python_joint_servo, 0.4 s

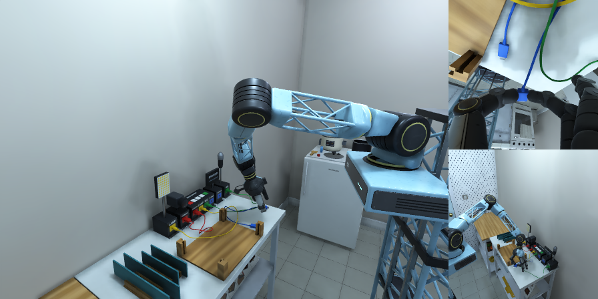R joints -28 76 -52 114 61 49 12, 502 -186 86, -36 -14 -92, 27 -96 4, 14, tips 0 -20 157, 30 101 173, 0 17 160, -30 88 179. Torso joints 760. Camera 382 921 710, 27 -92 -28, -96 -29 1
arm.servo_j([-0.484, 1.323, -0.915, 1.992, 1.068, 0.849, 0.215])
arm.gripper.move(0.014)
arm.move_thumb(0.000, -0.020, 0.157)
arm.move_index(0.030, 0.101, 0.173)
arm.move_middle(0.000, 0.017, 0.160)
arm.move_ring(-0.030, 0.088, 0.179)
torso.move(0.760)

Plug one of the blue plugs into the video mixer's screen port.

arm.servo_j([-0.569, 1.173, -0.990, 2.091, 0.968, 0.809, 0.032])
arm.gripper.move(0.000)
arm.move_thumb(0.000, -0.003, 0.147)
arm.move_index(0.030, 0.094, 0.177)
arm.move_middle(0.000, -0.010, 0.143)
arm.move_ring(-0.030, 0.093, 0.178)
